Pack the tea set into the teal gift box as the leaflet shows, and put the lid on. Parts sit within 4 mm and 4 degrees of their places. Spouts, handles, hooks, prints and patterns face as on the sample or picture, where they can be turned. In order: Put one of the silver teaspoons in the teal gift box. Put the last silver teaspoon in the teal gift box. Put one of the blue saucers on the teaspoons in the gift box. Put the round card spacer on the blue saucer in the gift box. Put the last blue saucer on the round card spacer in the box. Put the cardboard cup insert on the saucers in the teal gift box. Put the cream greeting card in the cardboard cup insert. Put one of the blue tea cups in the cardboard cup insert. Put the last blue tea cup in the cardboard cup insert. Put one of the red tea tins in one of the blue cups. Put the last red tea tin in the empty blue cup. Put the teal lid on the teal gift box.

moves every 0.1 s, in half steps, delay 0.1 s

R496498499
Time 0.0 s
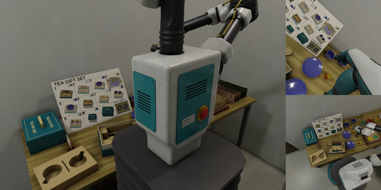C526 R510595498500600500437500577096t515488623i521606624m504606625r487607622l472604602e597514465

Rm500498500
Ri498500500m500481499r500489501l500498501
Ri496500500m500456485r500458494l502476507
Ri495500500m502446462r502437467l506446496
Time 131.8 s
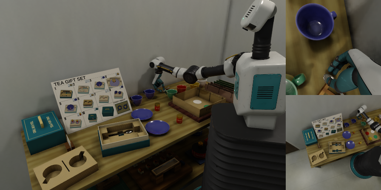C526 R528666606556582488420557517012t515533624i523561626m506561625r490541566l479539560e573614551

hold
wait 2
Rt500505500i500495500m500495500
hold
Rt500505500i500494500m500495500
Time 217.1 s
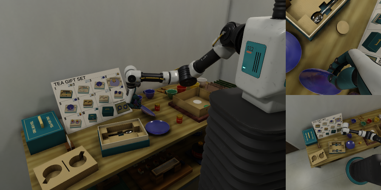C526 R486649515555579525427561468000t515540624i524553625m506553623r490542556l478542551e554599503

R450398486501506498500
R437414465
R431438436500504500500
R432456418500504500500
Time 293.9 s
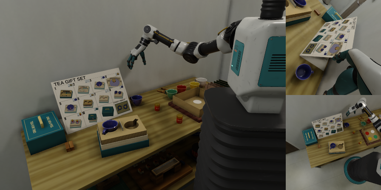C526 R483604566499599513414506449095t515492624i523602626m506602625r490540566l479539560e566574529

R494608486490526497500
R493606481491526502500
R493598481493524502500
R493588479493522502500
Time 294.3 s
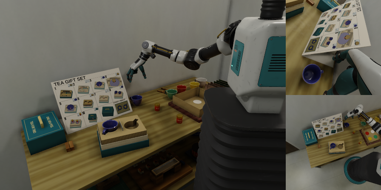C526 R482627563503600505406505465095t515492624i523602626m506602625r490540566l479539560e567583525

R493572481494518505500
R497560482496514505500
R496548484499512504500
R498540487499510502500
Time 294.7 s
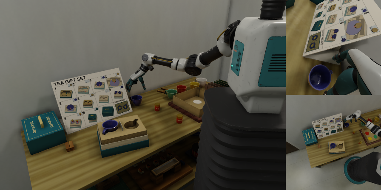C526 R480644560501600500402501478095t515492624i523602626m506602625r490540566l479539560e567590520

R498522491499506502500
R501506496
hold
hold
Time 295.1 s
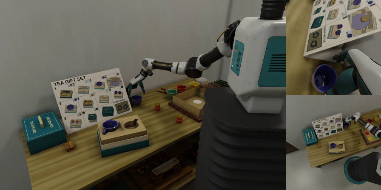C526 R480650558500600500401500483095t515492624i523602626m506602625r490540566l479539560e567592518

R503510497
R503524497
R502530494
R501524496
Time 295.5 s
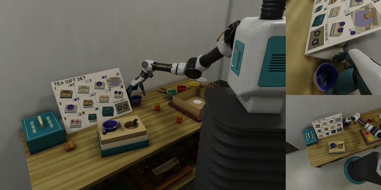C526 R480654558500600500401500483095t515492624i523602626m506602625r490540566l479539560e566593517

R503520497
R502516499
R503508497
hold
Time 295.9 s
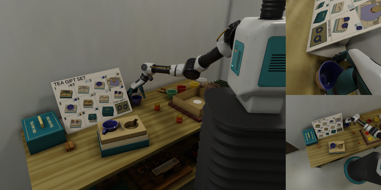C526 R480658558500600500401500483095t515492624i523602626m506602625r490540566l479539560e564593515

R503496497
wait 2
Rt500505500i500496500m500496500
hold
Rt500504500i500497500m500495500
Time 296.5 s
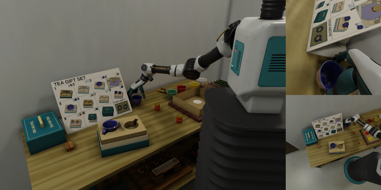C526 R480659558500600500401500483089t515495625i523599626m506600625r490540566l479539560e564593515

Rt500504500i500497500m500495500
Rt500505500i500496500m500495500
Rm500495500
Rt500504500i500497500m500495500
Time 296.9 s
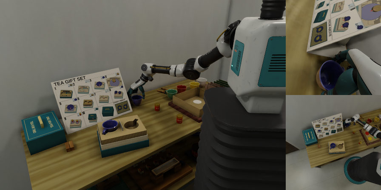C526 R480659558500600500402500483078t516501625i523594626m506594625r490540566l479539560e564593515

Rt499505500i500497500m500495500
Ri500497500m500495500
Rt500499500i500497500m501500500
Rt500499500i500497500
Ri500497500
